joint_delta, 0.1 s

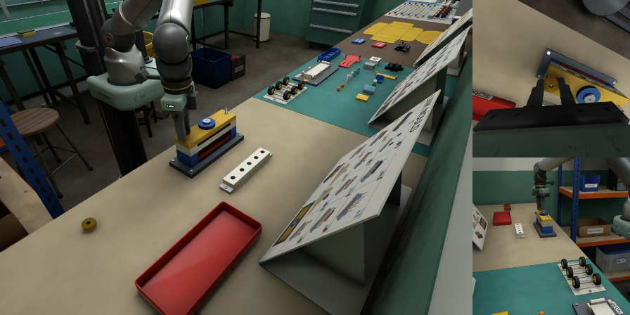R joints -18 50 -60 91 46 67 98, 565 -193 114, 0 0 -100, -48 88 0, 27. Torso joints 474. Camera 1042 -588 516, -48 62 -63, 79 61 0

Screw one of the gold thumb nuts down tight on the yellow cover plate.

R488519473501527513654490
